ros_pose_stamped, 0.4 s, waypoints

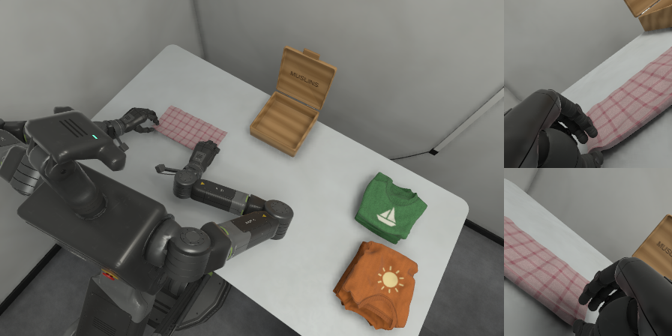R 415 -13 31, 42 10 -90, 90 9 43, 18, tips 15 30 124, 21 63 125, 4 63 125, -13 63 122, -28 65 109. L 430 232 30, 39 -18 -90, -88 22 -42, 16, tips 15 -31 125, 21 -62 125, 4 -62 125, -12 -62 122, -28 -63 110. Base. Camera 26 -410 1072, 36 19 -91, 44 -90 -1
right_pose: {position: {x: 0.4149, y: -0.0133, z: 0.0307}, orientation: {x: 0.651, y: 0.726, z: 0.182, w: 0.124}}
right_gripper: {position: 0.0180}
right_thumb: {thumb_x: 0.0149, thumb_y: 0.0299, thumb_z: 0.1242}
right_index: {index_x: 0.0211, index_y: 0.0628, index_z: 0.1252}
right_middle: {middle_x: 0.0040, middle_y: 0.0631, middle_z: 0.1253}
right_ring: {ring_x: -0.0125, ring_y: 0.0629, ring_z: 0.1216}
right_little: {little_x: -0.0275, little_y: 0.0645, little_z: 0.1093}
left_pose: {position: {x: 0.4301, y: 0.2317, z: 0.0303}, orientation: {x: -0.592, y: 0.775, z: -0.193, w: 0.104}}
left_gripper: {position: 0.0165}
left_thumb: {thumb_x: 0.0150, thumb_y: -0.0306, thumb_z: 0.1248}
left_index: {index_x: 0.0207, index_y: -0.0618, index_z: 0.1254}
left_middle: {middle_x: 0.0040, middle_y: -0.0623, middle_z: 0.1254}
left_ring: {ring_x: -0.0124, ring_y: -0.0615, ring_z: 0.1215}
left_little: {little_x: -0.0280, little_y: -0.0635, little_z: 0.1095}
base: {forward: 0.0000, left: 0.0000, turn_left: 0.000}

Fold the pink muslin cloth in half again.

right_pose: {position: {x: 0.4136, y: -0.0134, z: 0.0320}, orientation: {x: 0.651, y: 0.726, z: 0.182, w: 0.124}}
right_gripper: {position: 0.0239}
right_thumb: {thumb_x: 0.0148, thumb_y: 0.0273, thumb_z: 0.1245}
right_index: {index_x: 0.0210, index_y: 0.0660, index_z: 0.1253}
right_middle: {middle_x: 0.0038, middle_y: 0.0668, middle_z: 0.1254}
right_ring: {ring_x: -0.0125, ring_y: 0.0671, ring_z: 0.1216}
right_little: {little_x: -0.0275, little_y: 0.0690, little_z: 0.1093}
left_pose: {position: {x: 0.4289, y: 0.2318, z: 0.0318}, orientation: {x: -0.592, y: 0.775, z: -0.193, w: 0.103}}
left_gripper: {position: 0.0240}
left_thumb: {thumb_x: 0.0149, thumb_y: -0.0282, thumb_z: 0.1245}
left_index: {index_x: 0.0207, index_y: -0.0667, index_z: 0.1254}
left_middle: {middle_x: 0.0040, middle_y: -0.0665, middle_z: 0.1254}
left_ring: {ring_x: -0.0125, ring_y: -0.0664, ring_z: 0.1215}
left_little: {little_x: -0.0280, little_y: -0.0691, little_z: 0.1095}
base: {forward: -0.0001, left: 0.0000, turn_left: 0.000}
